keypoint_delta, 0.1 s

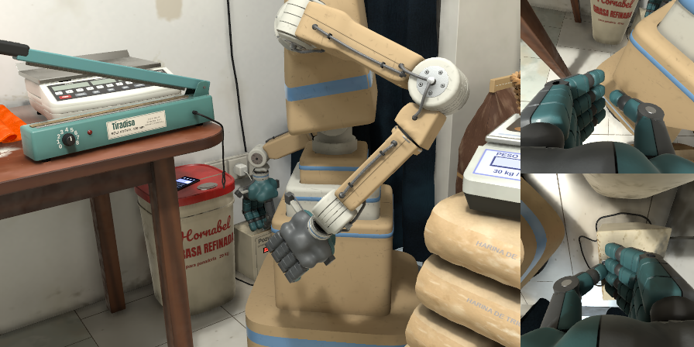R -32 894 2005, 0 100 1, -57 -1 82, 0, tips 0 -12 179, 43 6 183, 14 6 183, -14 6 183, -43 6 183. L 47 677 1296, -32 72 62, 80 -14 58, 7, tips 0 18 180, 43 -15 183, 14 -15 183, -14 -15 183, -43 -15 183. Camera 1120, -2 33 94, 100 5 0

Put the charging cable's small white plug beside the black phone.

R498501499498500499501500501t500503499i500499500m500499500r500499500l500499500 L500500500504499503497500498t500500500i500500500m500500500r500500500l500500500
